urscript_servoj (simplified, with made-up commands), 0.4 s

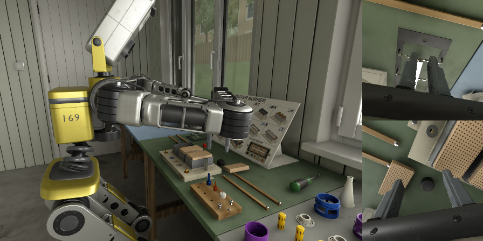R joints 81 33 -81 101 84 -96 27, 438 -111 97, -1 0 -100, -64 76 1, 60. L joints 96 52 -106 90 -92 71 -140, 516 293 65, 15 0 -99, -2 100 -1, 17. Torso joints 300. Base. Camera -6 -779 398, 38 89 -23, 92 -39 -1
right: servoj([1.4212, 0.5731, -1.4083, 1.7553, 1.4690, -1.6725, 0.4668])
right: rq_move(116)
left: servoj([1.6708, 0.9158, -1.8546, 1.5722, -1.6017, 1.2447, -2.4512])
left: rq_move(216)
set_torso([0.300])
set_base([0.000, 0.000, 0.0000])

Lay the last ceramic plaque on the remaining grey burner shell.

right: servoj([1.3868, 0.5564, -1.4458, 1.4968, 1.4138, -1.5812, -0.4658])
set_base([0.000, 0.000, -0.0002])
